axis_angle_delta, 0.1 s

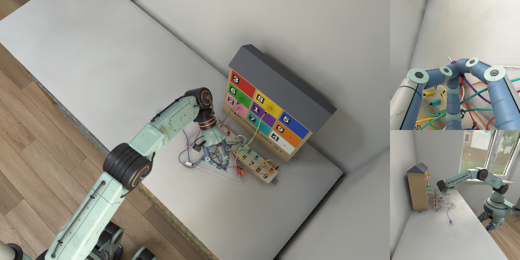R 547 -195 97, -38 -71 -59, 22 55 -80, 0, tips 0 -3 144, 11 4 146, -10 2 146. Base. Camera 191 -310 1284, 32 21 -92, 58 -82 1

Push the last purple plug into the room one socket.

position: -1.8 1.6 3.1; rotation: -0.30 0.56 0.77 14.6; gripper: 0.9; thumb: 0.0 1.1 -0.6; index: -2.3 -1.0 -1.5; middle: 2.3 -1.0 -1.5
base: 0.0 0.0 0.0
